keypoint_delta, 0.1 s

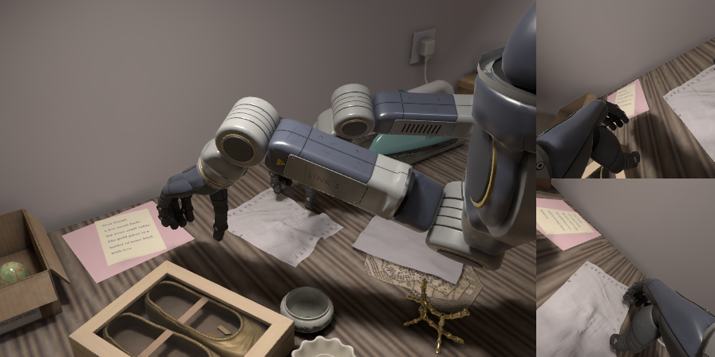R 39 527 833, -1 100 2, -68 -2 73, 64, tips 15 7 125, 21 86 126, 4 86 126, -13 87 122, -28 89 109. L -115 473 662, -3 100 2, 78 3 -63, 54, tips 15 -13 124, 21 -81 125, 4 -81 125, -12 -82 122, -27 -84 109. Camera 572, -1 51 86, 100 2 0

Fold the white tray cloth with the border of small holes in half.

R501505501497499503503500497t500503500i500497500m500497500r500497500l500497500 L500500500504500497497500503t500500500i500500500m500500500r500501500l500499500
